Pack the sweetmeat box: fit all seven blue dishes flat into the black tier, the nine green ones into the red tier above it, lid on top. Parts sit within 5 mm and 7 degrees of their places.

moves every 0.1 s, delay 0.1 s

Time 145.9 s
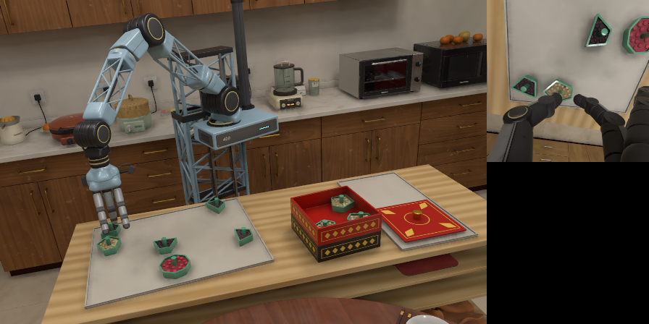C523 R377663540503600495538494408020t500477676i530623659m500521678r470623659e409530635

R483532501
R492525501
R498514501
hold
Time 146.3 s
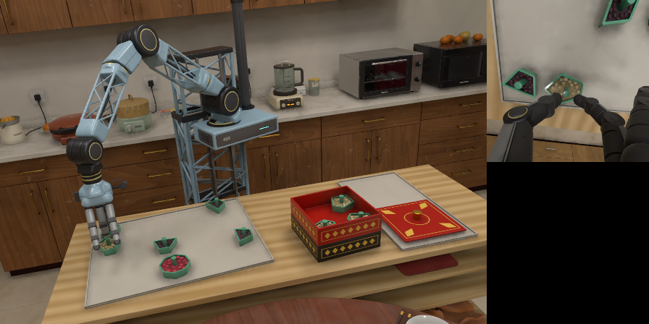C523 R370676540502600495536495407020t500477676i530623659m500521678r470623659e402538631

hold
hold
hold
R500506500500501500500
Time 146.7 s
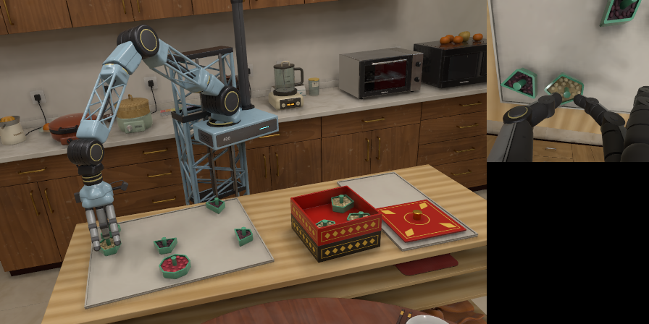C523 R370676540502600495536495407020t500477676i530623659m500521678r470623659e402538631

R500513500500502500500
R500516500
R500513500
R500507501
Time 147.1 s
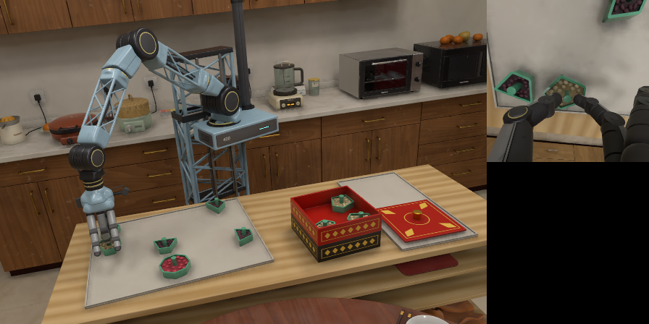C523 R370681540502600495535495406020t500477676i530623659m500521678r470623659e402540629

hold
hold
Rt500501500i500502498m500498500r500502498
Rt500505500m500495500
hold
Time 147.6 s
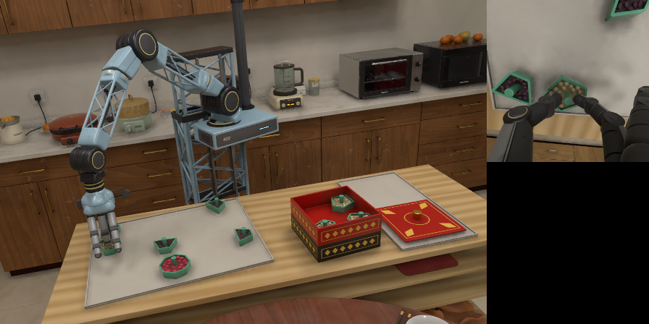C523 R370683541502600495535495406019t500477676i530622659m500520678r470622659e401541629

Rt500505500m500495500
Rt500505500m500495500
Rt500501500m500498499
Rt500503498i500502498m500494497r500502498
Rt500506497i500498502m500489495r500498502
Rt500508496i500494505m500486494r500494505
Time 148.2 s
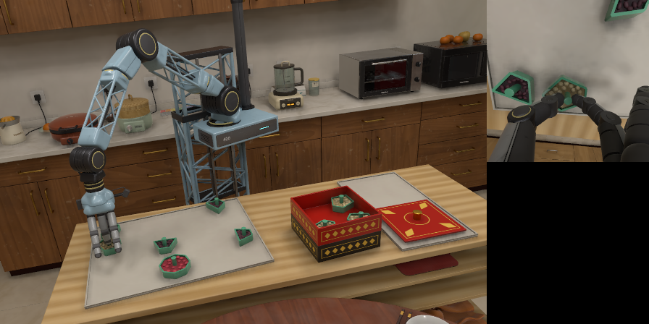C523 R370683541502600495535495406011t500482676i530622660m500516678r470622660e401541629

Ri500492507m500487495r500492507
Ri500492506r500492506
Ri500493505r500493505
Ri500494504r500494504
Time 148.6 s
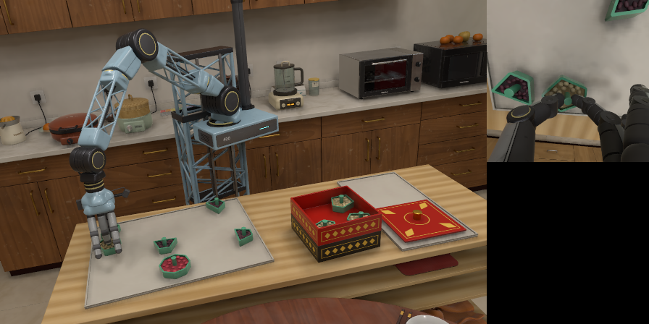C523 R370683541502600495535495406009t500483675i530613667m500514678r470613667e401541629

R500497500i500494504r500494504
R500488500
R501476500i500496502r500496502
R504462500
